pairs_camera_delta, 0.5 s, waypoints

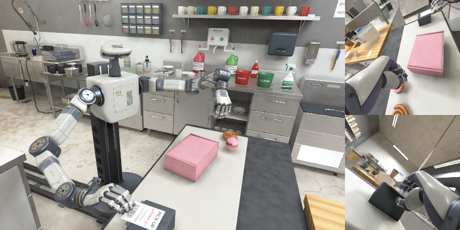R -141 297 665, 82 55 -15, 46 -79 -40, 25, tips 15 28 123, 21 68 125, 4 68 125, -12 69 122, -28 71 109. L 228 6 1100, -17 91 37, -11 -39 91, 0, tips 15 -44 124, 21 -54 126, 4 -50 125, -12 -51 122, -28 -53 109. Camera 1484, 3 -92 -39

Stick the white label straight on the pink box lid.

R: position x=+3 y=+1 z=-1 rotation rx=+0.0 ry=+0.0 rz=+0.0 grip=-4 thumb thumb_x=+0 thumb_y=+1 thumb_z=+0 index index_x=+0 index_y=-6 index_z=-1 middle middle_x=+0 middle_y=-3 middle_z=+0 ring ring_x=+0 ring_y=-6 ring_z=+0 little little_x=+0 little_y=-5 little_z=+0 | L: position x=+0 y=+0 z=+0 thumb thumb_x=+0 thumb_y=-3 thumb_z=-1 index index_x=+0 index_y=+3 index_z=-1 middle middle_x=+0 middle_y=+1 middle_z=+0 ring ring_x=+0 ring_y=+0 ring_z=+0 little little_x=+0 little_y=+0 little_z=+0
